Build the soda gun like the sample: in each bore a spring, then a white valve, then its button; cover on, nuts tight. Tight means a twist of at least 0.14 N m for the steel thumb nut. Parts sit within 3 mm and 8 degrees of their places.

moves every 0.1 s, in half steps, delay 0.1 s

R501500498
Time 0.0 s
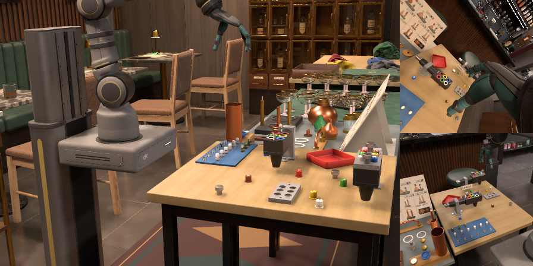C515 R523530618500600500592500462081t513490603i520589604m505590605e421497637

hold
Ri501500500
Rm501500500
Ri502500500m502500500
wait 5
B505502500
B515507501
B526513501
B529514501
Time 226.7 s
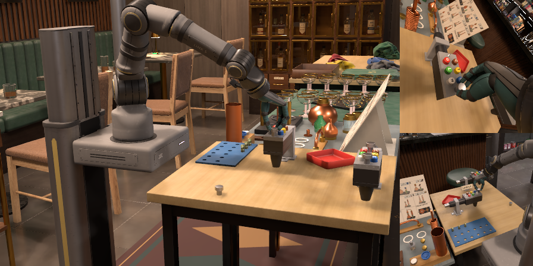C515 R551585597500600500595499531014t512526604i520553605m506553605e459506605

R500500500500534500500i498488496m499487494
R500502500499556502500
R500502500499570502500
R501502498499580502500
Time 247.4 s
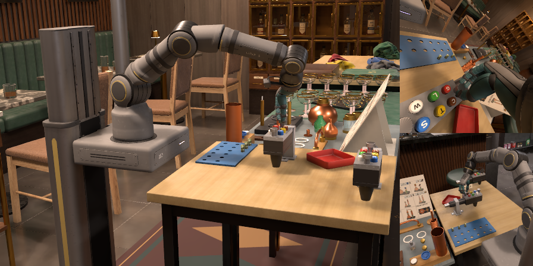C515 R561585620501600500508500600016t513523605i521552605m505552605e488520609

R499502497501638503500t501513497i499497499m500496499
R498502499500646500500i499495498m500495498
R500502500500648500500t503513496
R498504499500646500500
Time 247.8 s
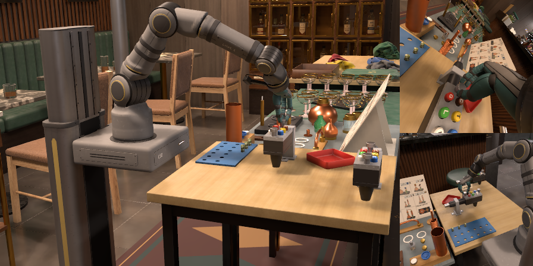C515 R561585620499600500577501564015t512525605i520552605m506553605e474506617

R498504499500636500500
R498504499500618500500
R500502500498602499500
R500502500500592500500
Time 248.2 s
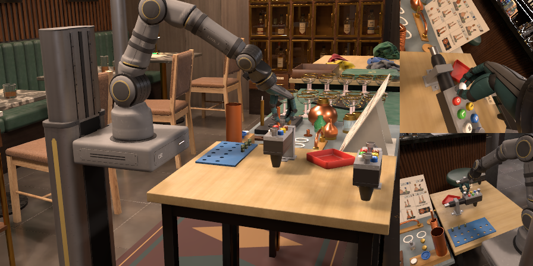C515 R561585620499600500600501498014t513526604i521553605m506554605e468500630

R500502500500590500500
R500502500500592500500
R501502498497598501500t503511497i498493498m499493497
R501502498496612500500
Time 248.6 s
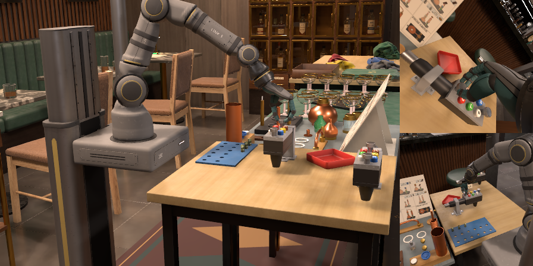C515 R561585620499600502586502449014t513526604i520553605m505554605e469501641

R502500497496628500500
R501500498496642500500
R499500497497646501500
R499500497497648501500m500495499
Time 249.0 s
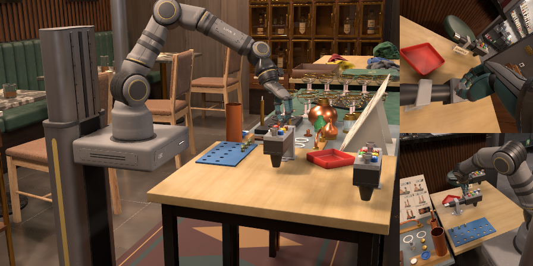C515 R561585620500600501528501404014t514525604i520553605m505552604e479508654

R498500499497642501500t501509498i499495499m500497499
R498502499499614502500t500503500i500498500m500499500
R498502499499580502500t500500499i500501500m500501500
R498502499499544502500t500499500i500502500m500501500
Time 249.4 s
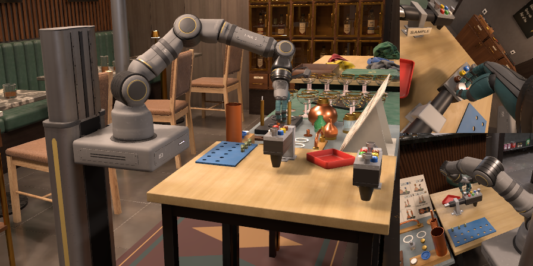C515 R561585620500600500460501408016t513524605i520553606m505553605e493522656

Rt501499500i500503500m500502500
Rt501498500i500503500m500503500
Rt501497500i500503500m500504500
Rt500497500m500502500
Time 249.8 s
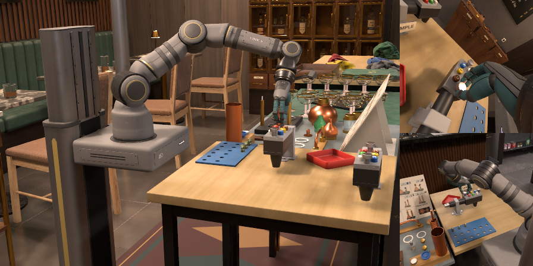C515 R561585620500600500452500412022t514522605i520557606m505556605e495524655

Ri500502500m500502500
R501496498500482500500t499499500
R501492498501448498500
R499488497503410499500m501501500
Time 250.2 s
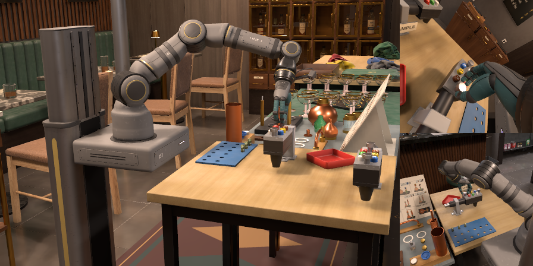C515 R561585620500600500460500408025t513520605i520558606m505558605e493522656

R498486499503380499500
R498490499500364500500
R498494499500356500500
R500498500500356500500
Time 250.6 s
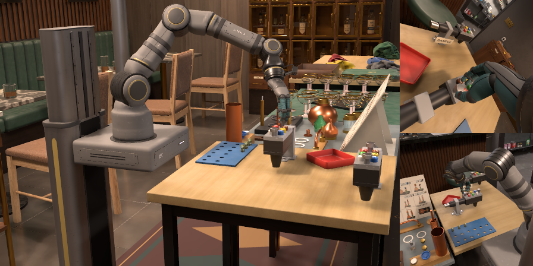C515 R561583620500600500531501405026t513520605i520559606m506558605e478508653

R500502500501356498500
R500502500501366498500
R499500497501384498500
R500496496501400498500
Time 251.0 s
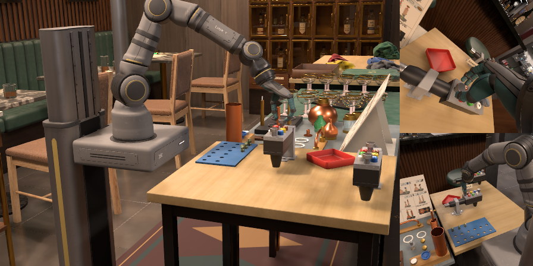C515 R561584620499600500589501454026t513520605i520559606m506558605e468500641

R500496496501408498500
R502496497501408498500
R502498497501406498500
R504496498504400498500
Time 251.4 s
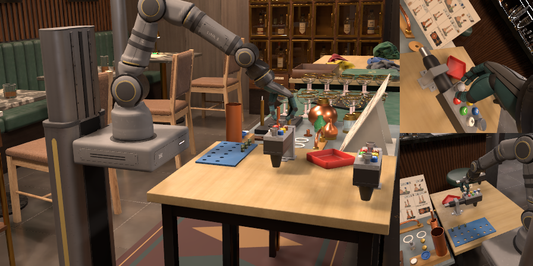C515 R560583620499600498600501505026t513520605i520559606m506558605e467500630

R504498500505386499500
R504496500505370499500
R504500500505358499500e572560429
R501502498503354499500t499504500i500496500m500497500
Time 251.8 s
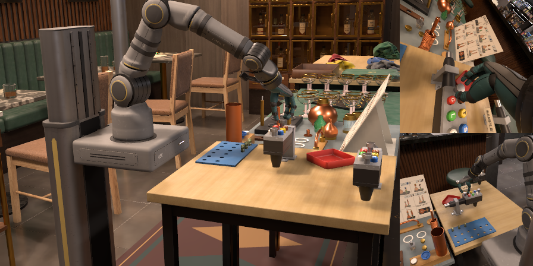C515 R561583620500600499574501567026t513520605i520559606m506558605e474506618

R501506498503354499500t499506500i500494500m500495500
R499508497503362499500t500506500i500494500
R499508497502390501500t500505500i500494500m500495500
R499508497502432501500t500500499i500494500m500495500
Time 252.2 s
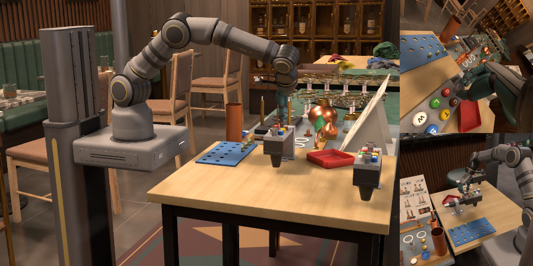C515 R561584620501600500504500600016t513525605i520553606m506554605e489520611

R500506500499498502500i500499499m500497500
R500506500500558500500t500506498i499497498m500499499
R499506497499606502500t500512498i499496498m500499499
R499504497500632500500t501515496i499494498m499497498
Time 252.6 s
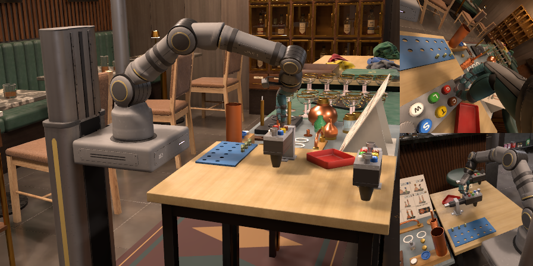C515 R561585620500600500518500598016t513524604i520552605m506552605e486517612

R498504499500644500500t501514497
R500504500500648500500m499495498
R498504499502646501500t502512497
R499504497502640501500
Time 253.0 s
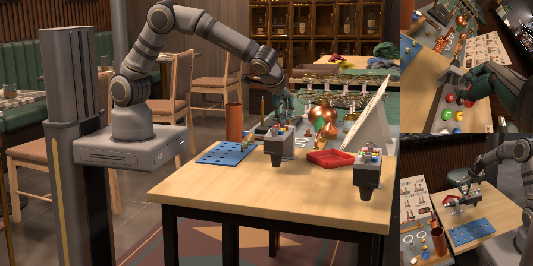C515 R561585620500600500584500555015t512525605i520552605m505552605e473504620

R499504497500624500500
R499504497500608500500
R498504499500596500500
R500504500500594500500
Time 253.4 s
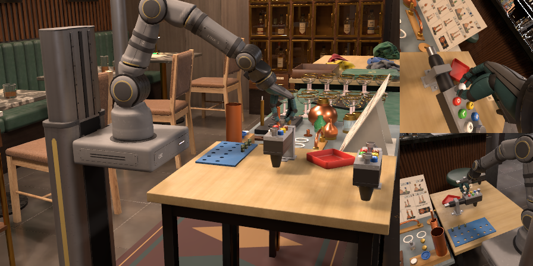C515 R561585620499600500600501493014t513526605i521552605m505553605e468500632

R500504500498596499500
R501504498498598499500
R499502497498608499500
R499502497498624499500e546540596
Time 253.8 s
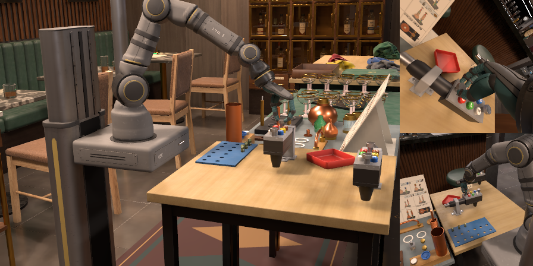C515 R561585620499600501582502442014t513526604i521552605m505553605e470502644

R499502497497638498500
R501502498497646498500
R501502498497648498500
R499502497498650499500
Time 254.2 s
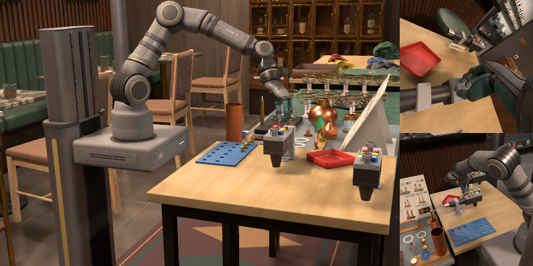C515 R561585620500600501517501401014t513525605i521552605m505553605e481512658

R498504499500628500500t501506498i499497499m500498499
R498504499500596500500t501500500i500501500m500501500
R498504499500558500500t500499500
Rt500499500i500502500m500502500
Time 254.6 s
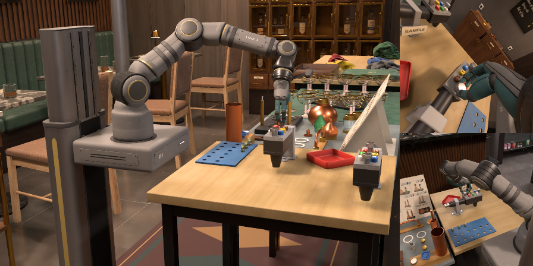C515 R561585620500600500457500410017t513524605i521553605m505554605e494524658

R498502499500512500500t500498500i500502500m500502500
Rt501497500i500504500m500503500
Rt501496500i500504500m500503500
hold
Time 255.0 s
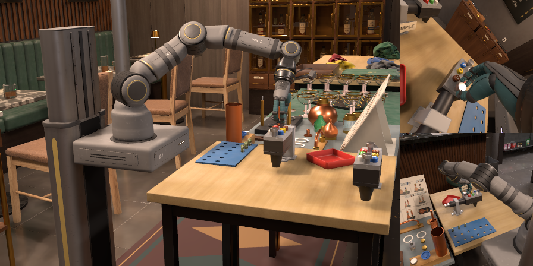C515 R561585620500600500453500412023t513521605i521557605m505557605e495526658

R501498498500492500500t500499500
R502494497500462500500i499501500
R502488497500426500500i499500500m500501500
R499486497500390500500
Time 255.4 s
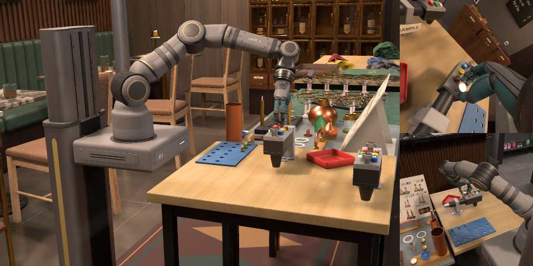C515 R561585620500600500468500405026t513520605i520559605m505558605e492522659

R498488496500370500500
R497494498500358500500m501500500
R498498499500356500500
R499500502501356498500
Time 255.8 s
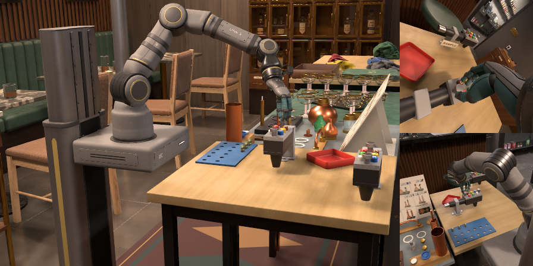C515 R561583619499600500543500410026t513520605i520558605m505558605e476507655

R500502500503362499500
R500500500501376498500
R502498497501392498500
R502496497499404497500
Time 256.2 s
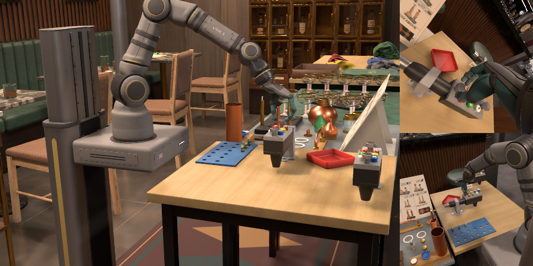C515 R561584620499600500592501462026t513520605i520558605m506558605e468500640

R503496495501406498500
R502496497503406499500
R502496497503402499500
R503496499505390499500
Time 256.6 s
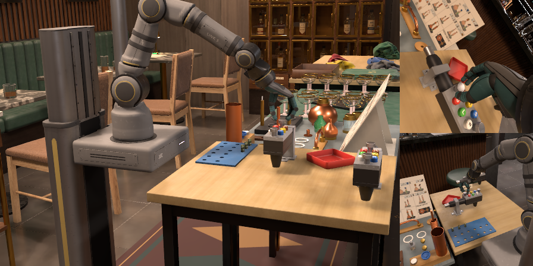C515 R561584620499600498599502514026t513520605i520558605m506558605e468501629

R504496500505374499500
R504498500505362499500
R504502498504356498500t499503500i500498500m500499500
R499506497503354499500t499506500i500495500m500496500
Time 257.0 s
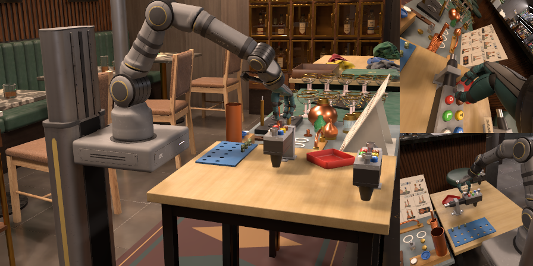C515 R561583620500600499563501577025t513520605i520558605m506558605e477508618

R499508497503356499500i500495500
R498508496502380501500t500505500i500495500m500496500
R499506497502416501500t500501500i500495500m500496500
R499506497500480500500i500495500m500496501e519518504
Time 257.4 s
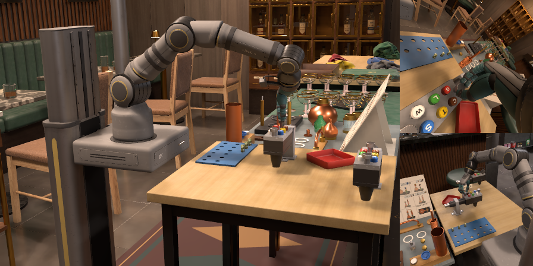C515 R561584620500600500497500600016t513525605i520553606m506554605e491522612

R500506500500540500500t500502499i500498499m499500500
R498506499499594502500t500508498i499497499m499499499
R499506497499626502500t500511497i499497498m500498498
R500504500500642500500t502512497i499496499
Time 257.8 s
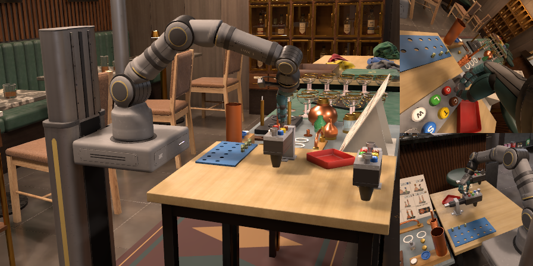C515 R561585620500600500531500595015t512525605i520552605m505553605e484515614

R500504500500646500500i499495499m500497499
R500502500500644500500t503513497i499494499
R499504497500642500500
R499504497500630500500
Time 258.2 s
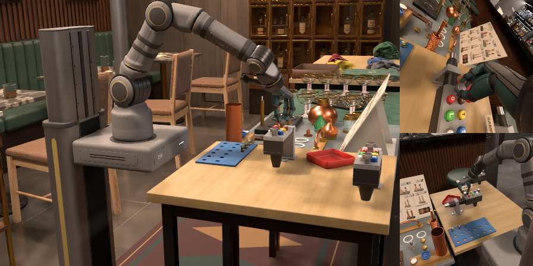C515 R561585620499600499590501543014t512525605i520552606m505553605e472503624

R499504497500616500500
R500504500500602500500
R500504500501596498500
R500504500499596497500
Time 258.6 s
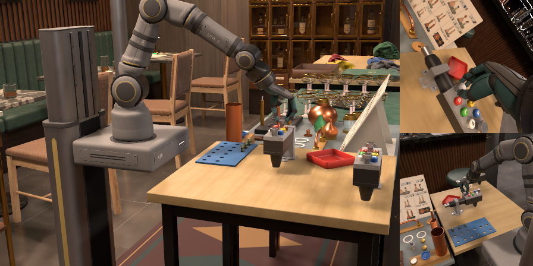C515 R561585620499600500598501483014t512526605i521553606m505554605e468500635

R501504498498596499500t504511497i498493497m500495498
R502504497498606499500e530526599
R502502497497620501500
R502500497497636498500
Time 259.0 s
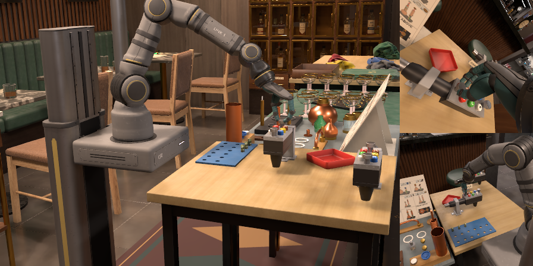C515 R561585620499600502573502432014t513526605i520553605m505553604e472503649

R502500497496644500500
R501500498497648498500
R501502498498648499500
R501502498498634499500t502507498i500497499m500499499
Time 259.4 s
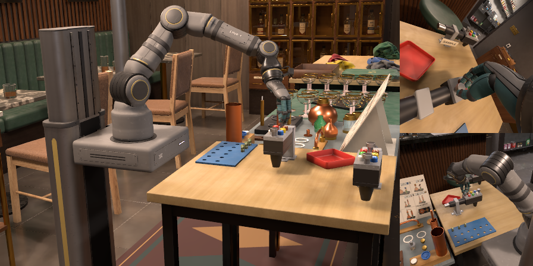C515 R561585620500600501500501400015t513525605i520552605m505552604e485516662

R501504498499602502500t500501500i500499500m500499500
R499502497499566502500t500499500i500501500m500501500
R498502499500534500500t501498500i500502500m500501500
Rt501498500i500503500m500502500
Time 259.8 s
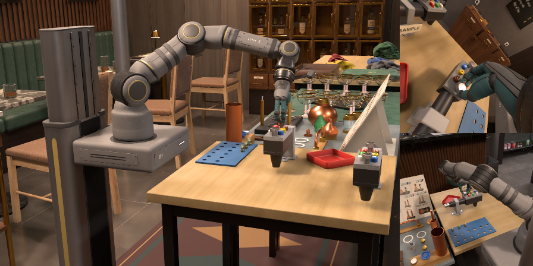C515 R561585620500600500454500411018t512523605i520554605m505554605e495527660

Rt501498500i500503500m500503500
Rt501497500i500504500m500504500
Rt500497500i500502500m500502500
R499498497500496500500i500502500m500502500
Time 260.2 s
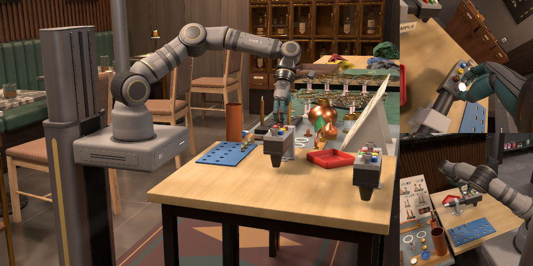C515 R561585620500600500453500412024t513520605i520558605m505557605e495527660

R499496497500468500500
R500490496500434500500
R499488497500396500500
R499488497500374500500
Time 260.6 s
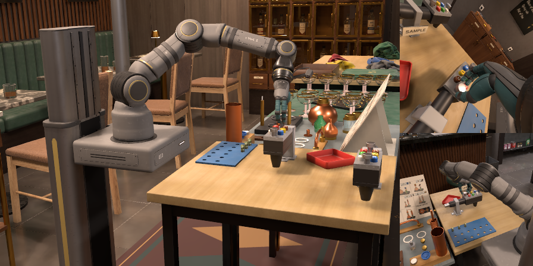C515 R561584619500600500480500402026t513519605i520558605m505558605e489520662

R498492499500360500500
R498496499500356500500
R500500500502354501500t500501499
R500504500502356501500
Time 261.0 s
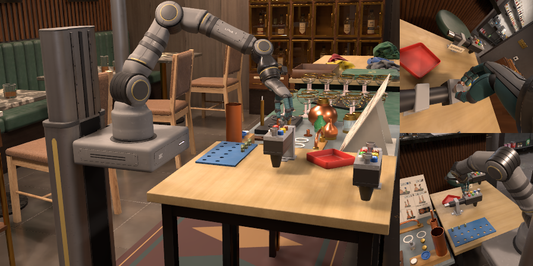C515 R561583620499600500557501418026t513520605i520558605m505558605e474506654

R500502500503370499500
R501498498502386497500
R502494497502402497500
R503494495501406498500
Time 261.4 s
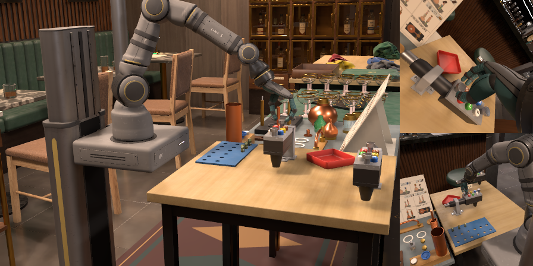C515 R561584620499600500596501473025t513521604i520558605m505558605e468500638

R502496497501404498500
R504498498504400498500
R503498499504388498500
R505496499505374499500
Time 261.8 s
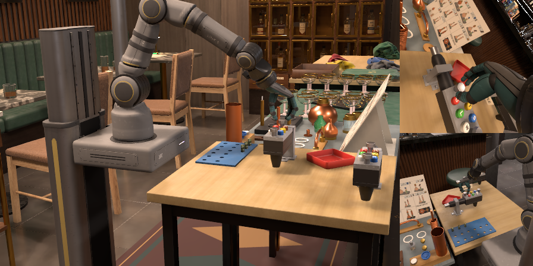C515 R561584620499600499596502529025t513520604i520558605m505558605e469502628

R503498499505360499500
R503502499505354499500i500499500m500499500
R501506498504354500500t500503500i500495500m500496500
R499508497503356499500
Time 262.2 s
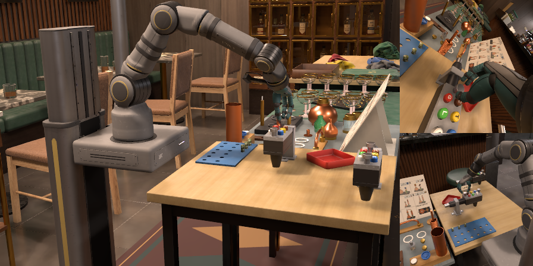C515 R561584620500600500545500589024t513521604i520557605m505557605e482511616

R499508495502382501500i500495500m500496500
R498506496502416501500t500503500i500495500m500496500
R498504499500480500500i500499500m500496500e519516504
R498504499500540500500t500503501m500501501
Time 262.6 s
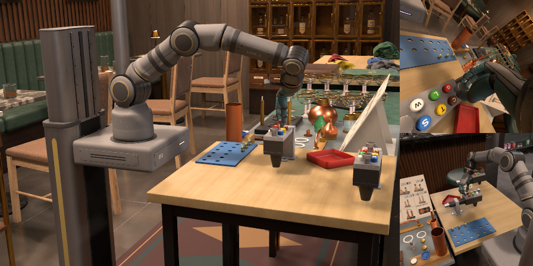C515 R561585620500600500492500600017t513523604i521553606m505553605e492523613

R498504499500594500500t500502500i499497499m500500499
R498502499500624500500t501506499i499495499m500498499
R498500499500640500500t502507498
R499498497500646500500
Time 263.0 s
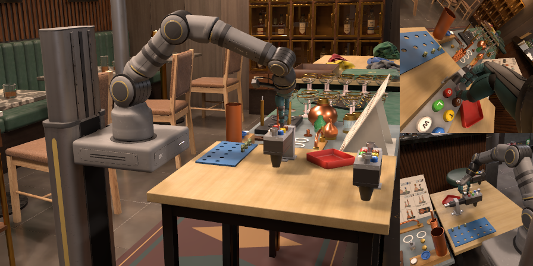C515 R561585620500600500550500587016t512524605i520552605m505553605e481511617

R499498497500644500500t502508497m500498499
R499500497499642502500t502509497i499495498m500497498
R498500499497630501500
R498500499498614499500m500496499
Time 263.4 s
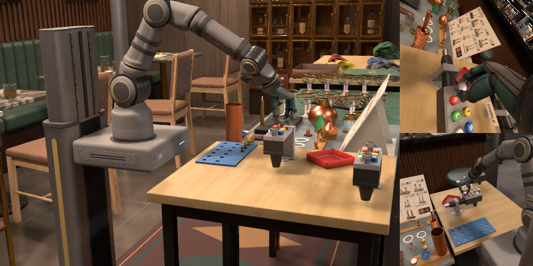C515 R561586620498600500597502523015t512525604i520553605m505553604e470502628

R500498500498600499500
R500498500500594500500
R500498500500594500500
R501498498498598499500e520518600
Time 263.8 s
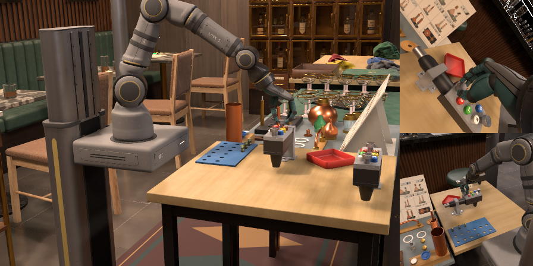C515 R561586620499600502595502467015t512525604i520553605m506553605e469501639

R501498498496608500500
R501496498495624501500
R501496498495638501500
R501496498495644501500
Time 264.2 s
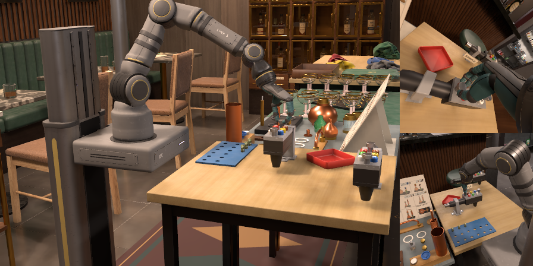C515 R561586620500600502554502416015t512525604i520552605m506552605e475507657

R503496499496646500500
R501496498497646501500t502509498m499498499
R500498500499626502500t501504499i499498499m500499499
R500498500499594502500t501500500i500501500m501500500
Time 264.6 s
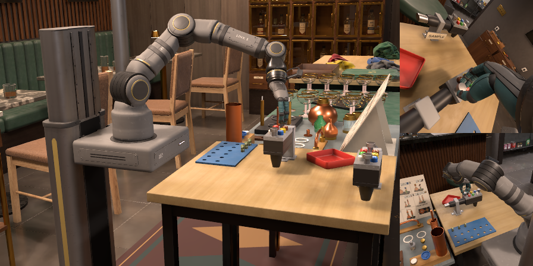C515 R561586620500600500475500403016t512524604i520552605m505552605e490523664

R500498500499556502500t501499500i500502500m501501500
Rt501498500i500502500m500501500
Rt501498500i500502500m500502500
Rt500498500i500502500m500502500
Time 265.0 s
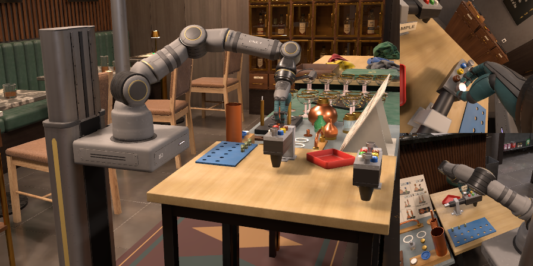C515 R561585620500600500452500412020t512522604i520554605m506555605e495529661

Rt500499500i500502500
Ri500503500m500503500
R499498497500492500500
R499494497501462498500t500499500
R499490497501426498500i500501500
